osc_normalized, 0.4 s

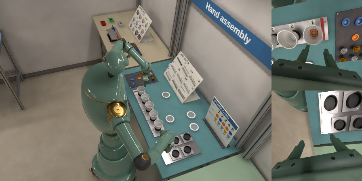R 330 -357 154, -1 0 -100, 96 30 -1, 85. L 341 335 132, 1 0 -100, 22 98 0, 47. Base. Camera -2 -1026 1547, 13 67 -73, 99 -17 2

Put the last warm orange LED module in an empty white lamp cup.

[0.000, 0.000, 0.000, 0.000, 0.000, 0.000, -0.54, -0.035, 0.553, -0.097, -0.014, 0.002, -0.066, 0.14, 0.000, 0.000, 0.000]
